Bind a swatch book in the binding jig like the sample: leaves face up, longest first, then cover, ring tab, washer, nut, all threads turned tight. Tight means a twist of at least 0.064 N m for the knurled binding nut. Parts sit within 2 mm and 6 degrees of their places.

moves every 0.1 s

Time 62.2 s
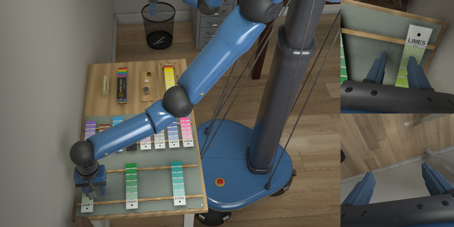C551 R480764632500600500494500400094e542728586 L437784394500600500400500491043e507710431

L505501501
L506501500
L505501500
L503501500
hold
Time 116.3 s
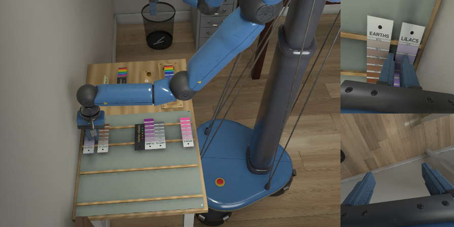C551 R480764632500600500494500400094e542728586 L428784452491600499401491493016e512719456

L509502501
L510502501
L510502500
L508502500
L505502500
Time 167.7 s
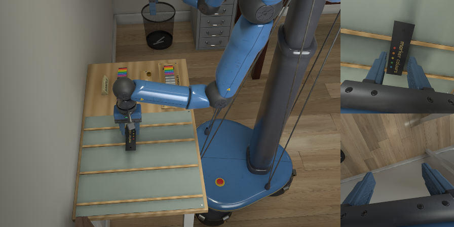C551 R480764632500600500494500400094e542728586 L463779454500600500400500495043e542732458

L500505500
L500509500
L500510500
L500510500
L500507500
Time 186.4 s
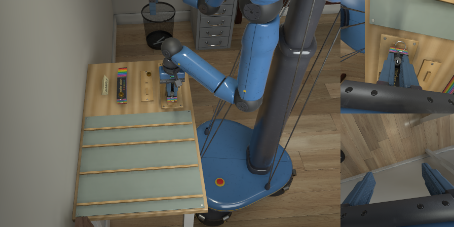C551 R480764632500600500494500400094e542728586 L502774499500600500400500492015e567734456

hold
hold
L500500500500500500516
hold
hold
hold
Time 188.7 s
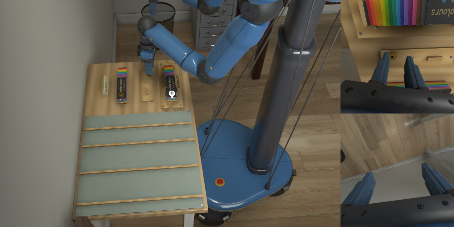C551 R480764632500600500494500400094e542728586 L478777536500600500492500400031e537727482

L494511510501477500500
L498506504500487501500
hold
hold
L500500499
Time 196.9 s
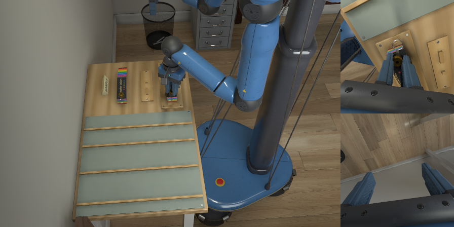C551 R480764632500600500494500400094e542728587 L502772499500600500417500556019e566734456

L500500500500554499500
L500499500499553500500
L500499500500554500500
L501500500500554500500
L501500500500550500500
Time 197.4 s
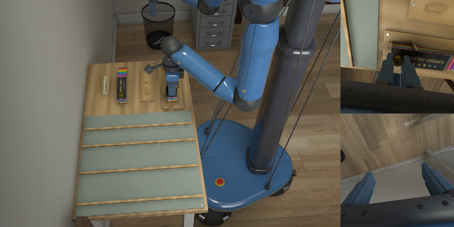C551 R480764632500600500494500400094e542728587 L502772499500600500507500600019e566734456

L500499500500531500500
hold
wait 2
L500500500500500500510
L500500500500500500506
hold
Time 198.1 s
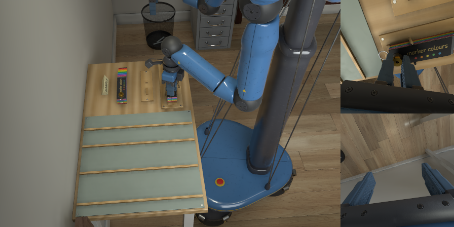C551 R480764632500600500494500400094e542728586 L502772499500600500534500594019e566734456

hold
hold
hold
L501499500500487500500
L501499500500463500500
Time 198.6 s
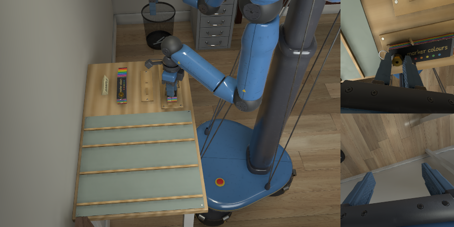C551 R480764632500600500494500400094e542728587 L502772499500600500526500597025e566734456

L500499500500448500500
L500499500500443500500
L500500500500442500500
L500500500500442500500
L500500500500442500500
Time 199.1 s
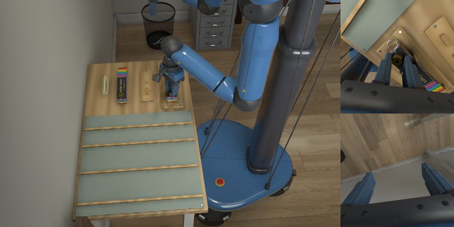C551 R480764632500600500494500400094e542728587 L502772499500600500428500569025e566734456

L500499500500442500500
L500499500500442500500
L500500500500442500500
L500500500500442500500
L500500500500443500500
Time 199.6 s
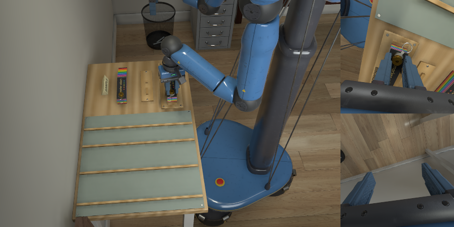C551 R480764632500600500494500400094e542728586 L502772499500600500406500465025e566734456

L500499500500443500500
L501499500500442500500
L501500500500442500500
L500500500500442500500
L500500500500442500500
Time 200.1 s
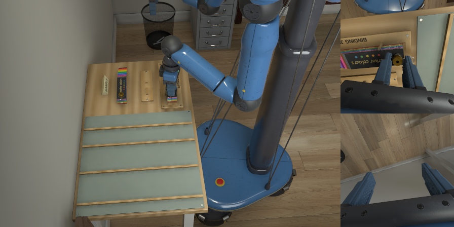C551 R480764632500600500494500400094e542728586 L502772499500600500490500401025e566734456

L500500500500442500500
L500500500500443500500
L500499500500443501500
L500499500500442501500
L500500500500442500500
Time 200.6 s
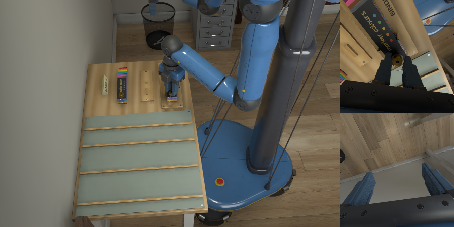C551 R480764632500600500494500400094e542728587 L502772499500600500585500447025e566734456

L500500500500442500500
L500499500500442500500
L500499499500442500500
L500500499500443501500
L501500500500456501487
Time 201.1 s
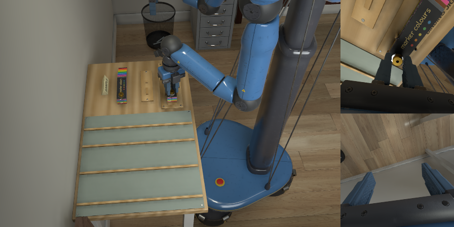C551 R480764632500600500494500400094e542728587 L502772499500600500585500553025e566734456

L501500500500479500500
hold
hold
hold
hold
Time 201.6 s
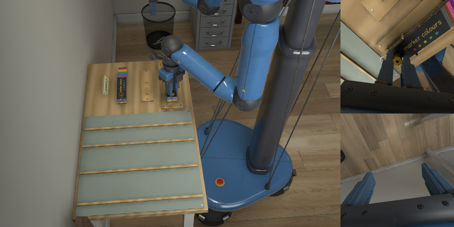C551 R480764632500600500494500400094e542728586 L502772499500600500574500568019e566734456

L500500500500513500500
L500500500500535500492
L500500500500549500500
L500500500500553500500
L500500500500554500500
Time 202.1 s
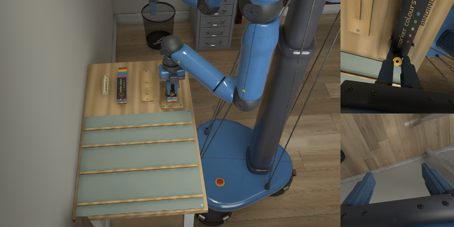C551 R480764632500600500494500400094e542728586 L502772499500600499600500508019e566734456

L500500500500554500500
L500500500500554500500
L500500500500554499500
L500500500500554499500
L500500500500554500500
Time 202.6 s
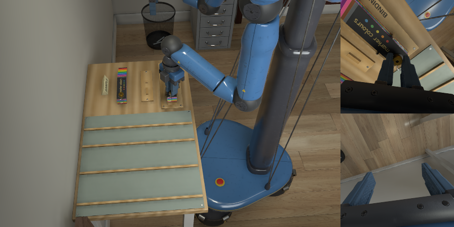C551 R480764632500600500494500400094e542728586 L502772499500600500557500418019e566734456

L500500500500554500500
L500500500500554499500
L500500500500554499500
L500500500500554500500
L500500500500554500500
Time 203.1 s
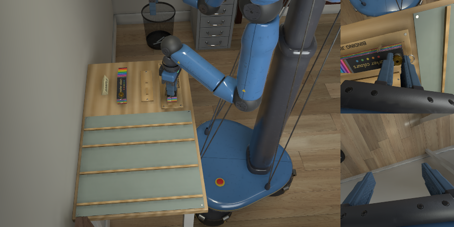C551 R480764632500600500494500400094e542728587 L502772499500600500458500409019e566734456

L500500500500554500500
L500500500500554500500
L500500500500554500500
L500500500500554500500
L500500500500554500500
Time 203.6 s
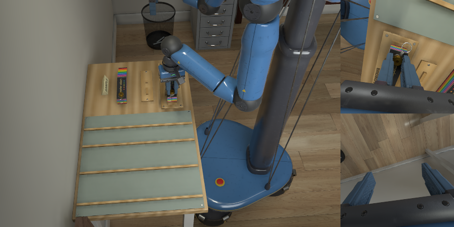C551 R480764632500600500494500400094e542728586 L502772499500600500400500491019e566734456

L500500500500554500500
L500500500499554500500
L500500500499554500500
L500500500500554500500
L500501500500554500500
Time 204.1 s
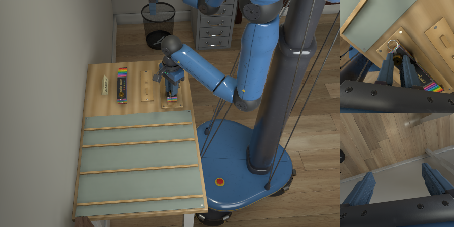C551 R480764632500600500494500400094e542728586 L502772499500600500442500582019e566734456

L500501500500554500500
L500501500500542500500
L500500500500519500500
hold
hold
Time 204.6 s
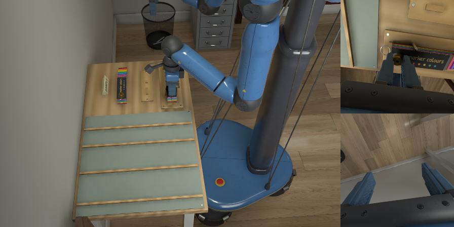C551 R480764632500600500494500400094e542728586 L502772499500600500497500600019e566734456

L500500500500500500500
L500500500500500500510
L500500500500500500506
hold
hold
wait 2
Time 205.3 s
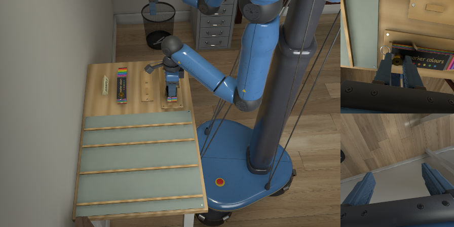C551 R480764632500600500494500400094e542728587 L502772499500600500497500600025e566734456

L500500500500496500500
L500500500500477500500
L500499500500457500500
L500499500500448500500
L500500500500446500500
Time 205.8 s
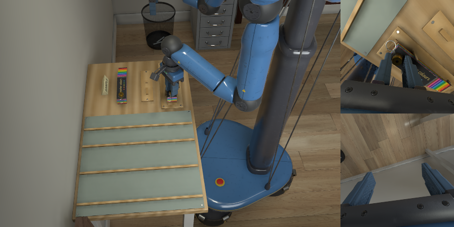C551 R480764632500600500494500400094e542728587 L502772499500600500436500577025e566734456

L501500500500446500500
L501499500500446500500
L500500500500446500500
L500500500500446500500
L500500500500446500500
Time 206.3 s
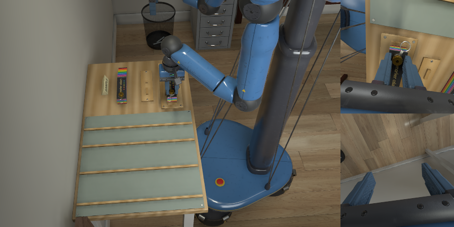C551 R480764632500600500494500400094e542728586 L502772499500600500401500484025e566734456

L500500500500446501500
L500500500500446501500
L500499500500446500500
L500499500500446500500
L500500500500446500500
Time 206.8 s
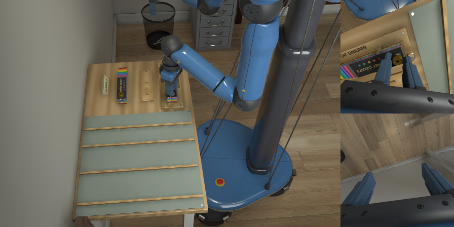C551 R480764632500600500494500400094e542728586 L502772499500600499464500407025e566734456

L500500500500446500500
L500500500500446500500
L501500500500446501500
L501500500500446501500
L500500499501446500500
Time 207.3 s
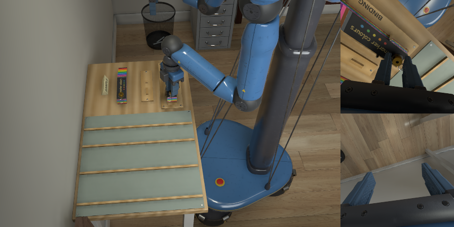C551 R480764632500600500494500400094e542728587 L502772499500600500563500422025e566734456

L500499499501446500500
L500499500500446500500
L500500501500446500500
L500500500500446501500
L500500500500446501500
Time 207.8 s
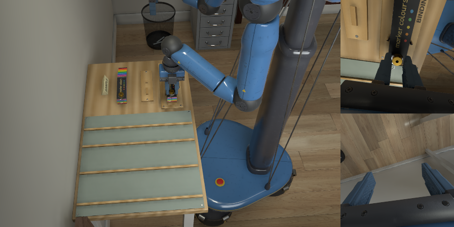C551 R480764632500600500494500400094e542728586 L502772499500600500599500515025e566734456

L500500500500446500500
L500500500500450500487
L500499500500469500500
L500499500500490500500
L500500500
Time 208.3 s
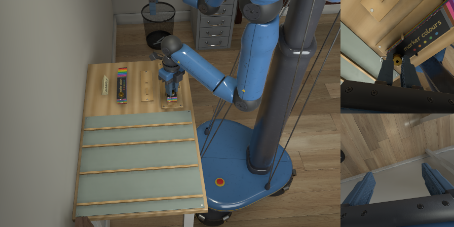C551 R480764632500600500494500400094e542728586 L502772499500600500574500568019e566734456

hold
hold
L500500500500504500492
L500500500500523500500
L500501500500543500500
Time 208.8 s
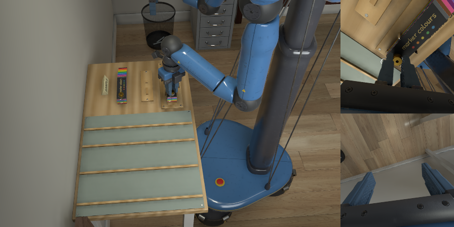C551 R480764632500600500494500400094e542728586 L502772499500600500588500547019e566734456

L500501500500552500500
L500501500500554500500
L500501500500554500500
L500501500500554499500
L500501500500554499500
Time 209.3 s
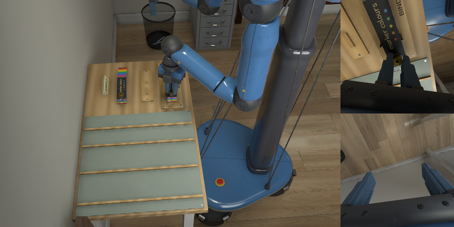C551 R480764632500600500494500400094e542728586 L502772499500600500585500448019e566734456

L500501500500553500500
L500501500500553500500
L500501500500554500500
L500501500500554500500
L500501500499554500500
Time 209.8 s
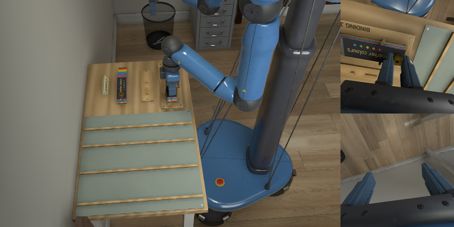C551 R480764632500600500494500400094e542728586 L502772499500600500499500400019e566734456

L500501500499554500500
L500501500500554499500
L500501500500554499500
L500501500500553500500
L500501500500553500500
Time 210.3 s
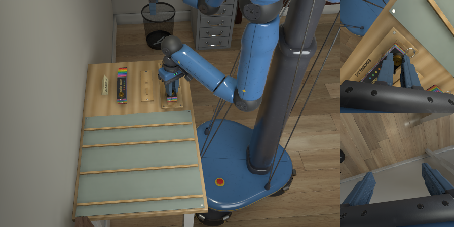C551 R480764632500600500494500400094e542728586 L502772499500600500414500449019e566734456

L500501500500554500500
L500501500500554500500
L500501500500554500500
L500501500500554500500
L500501500500554500500
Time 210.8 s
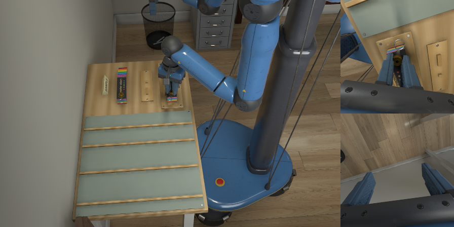C551 R480764632500600500494500400094e542728587 L502772499500600500413500549019e566734456

L500501500500554500500
L500501500499554500500
L500501500499554500500
L501501500500550499500
L501501500500530499500
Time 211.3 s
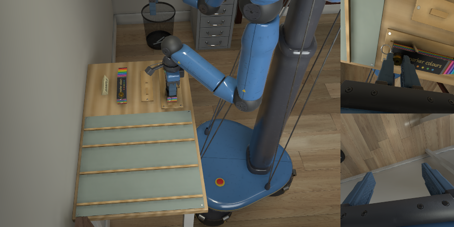C551 R480764632500600500494500400094e542728587 L502772499500600500490500600019e566734456

L500501500500510500500
hold
hold
L500501500500500500510
L500501500500500500506
hold
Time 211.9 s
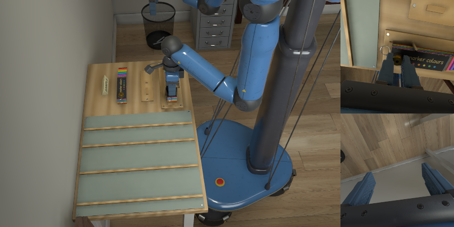C551 R480764632500600500494500400094e542728586 L502772499500600500495500600022e566734456

L500501500500499500500
L501500500500495500500
L501499500500477500500
L500499500500457500500
L499499500500448500500
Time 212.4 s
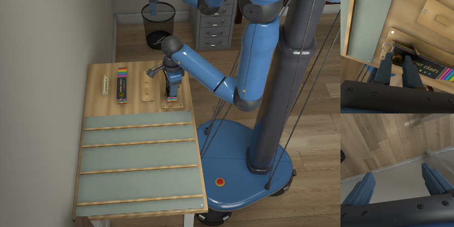C551 R480764632500600500494500400094e542728587 L502772499500600500461500592025e566734456

L500500500500446500500
L500500500500446500500
L500500500500446500500
L500500500500446500500
L501500500500446500500
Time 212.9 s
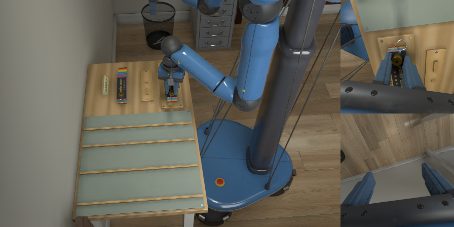C551 R480764632500600500494500400094e542728587 L502772499500600500401500513025e566734456

L500500500500446500500
L500500500500446501500
L500500500500447501500
L500500500500447500500
L500500500500446500500
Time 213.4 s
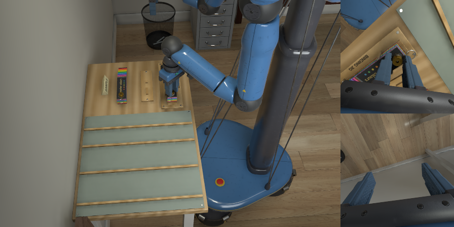C551 R480764632500600500494500400094e542728587 L502772499500600500439500421025e566734456

L500500500500446500500
L500500500500446500500
L500499500500446500500
L501500500500446500500
L500500500500446501500
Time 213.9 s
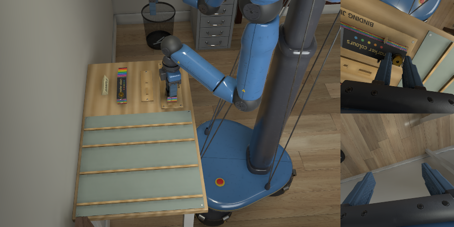C551 R480764632500600500494500400094e542728587 L502772499501600499537499407025e566734456

L500500500500447501500
L500500500501446500500
L500500500501446500500
L501500499500447500500
L501500500500446500500
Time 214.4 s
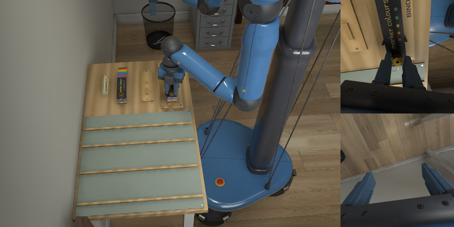C551 R480764632500600500494500400094e542728587 L502772499500600500599500485025e566734456

L500500500500446500500
L500499500500446501500
L500499500500450501488
L500500500500470500500
L500500500500490500500
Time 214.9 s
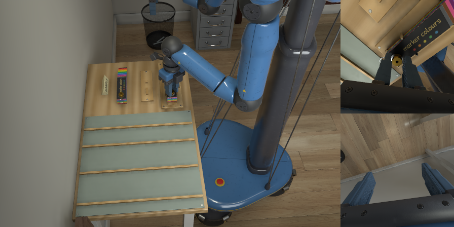C551 R480764632500600500494500400094e542728587 L502772499500600500574500567020e566734456

hold
L500500500500504500500
L500500500500525500492
L500500500500547500500
L500500500500556500500
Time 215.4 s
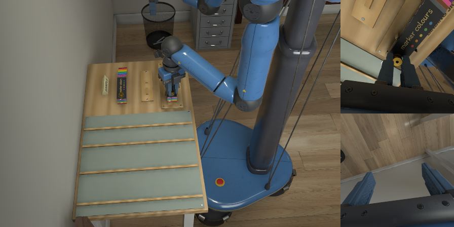C551 R480764632500600500494500400094e542728586 L502772499500600500593500536019e566734456

L500500500500557499500
L500501500500557500500
L500501500500557500500
L500501500500557500500
L500501500500557500500
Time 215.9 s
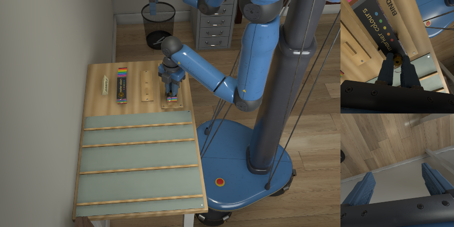C551 R480764632500600500494500400094e542728586 L502772499500600500575500433019e566734456

L500501500499557500500
L500501500499558500500
L500501500500558499500
L500501500500557499500
L500501500500557500500
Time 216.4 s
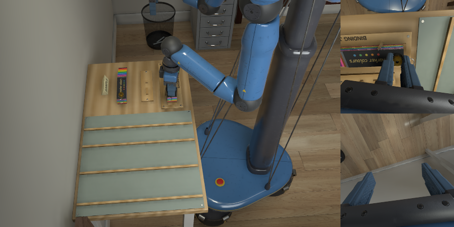C551 R480764632500600500494500400094e542728586 L502772499500600500474500404019e566734456

L500501500500557500500
L500501500500557500500
L500501500500557500500
L500501500500557500500
L500501500499558500500
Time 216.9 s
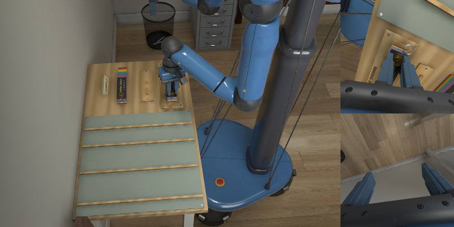C551 R480764632500600500494500400094e542728586 L502772499500600500402500480019e566734456

L500501500499558500500
L500501500500557500500
L500501500500557500500
L500501500500557500500
L500501500500558499500
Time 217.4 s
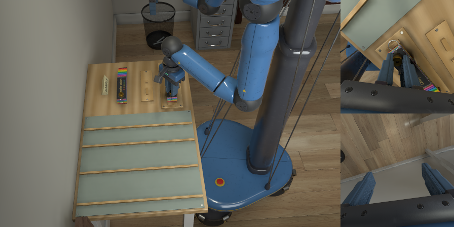C551 R480764632500600500494500400094e542728586 L502773499500600500438500578019e566734456

L500501500500554499500
L500501500500533500500
hold
hold
L500501500500500500500
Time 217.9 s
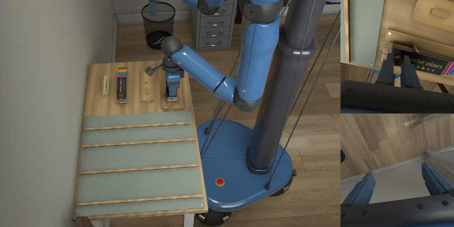C551 R480764632500600500494500400094e542728586 L502773499500600500485500599019e566734456

hold
L500501500500500500510
L500501500500499500506
L500501500500499500500
hold
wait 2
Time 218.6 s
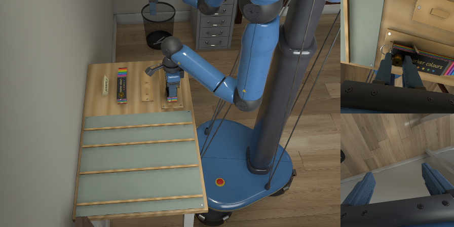C551 R480764632500600500494500400094e542728587 L502773499500600500485500599025e566734456

L501499500500496500500
L501499500500475500500
L500499500500454500500
L500499500500445500500
L500500500500443500500
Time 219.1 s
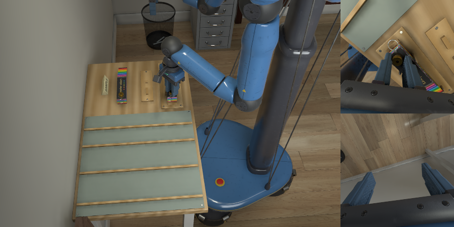C551 R480764632500600500494500400094e542728587 L502773499500600500425500566025e566734456

L500500500500442500500
L500500500500442500500
L500499500500443501500
L500499500500443501500
L500500500500443500500
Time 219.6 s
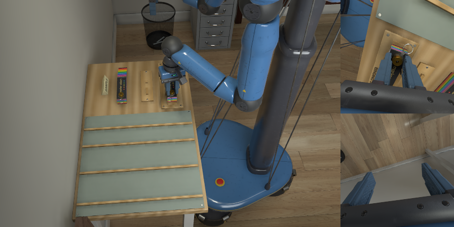C551 R480764632500600500494500400094e542728587 L502772499500600500407500462025e566734456

L500500500500443500500
L500500500500443500500
L500500500500443500500
L500499500500442500500
L500499500500442500500
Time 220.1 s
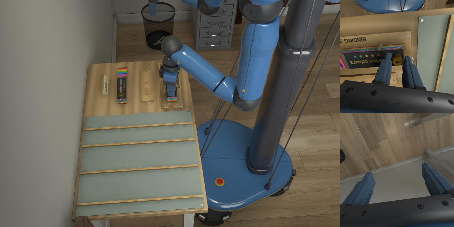C551 R480764632500600500494500400094e542728587 L502772499500600499492499400025e566734456

L500500500500443501500
L500500500500443501500
L501500500501443500500
L500500499501443500500
L500499499500443500500
